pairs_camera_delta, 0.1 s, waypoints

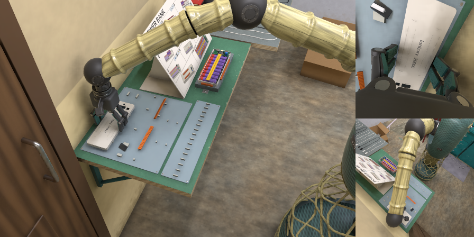R -241 10 1215, 3 67 74, -93 -25 26, 86. Camera 926, -3 -67 -74

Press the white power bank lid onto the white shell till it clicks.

position x=+0 y=+1 z=+2 rotation rx=+0.0 ry=+0.3 rz=+0.3
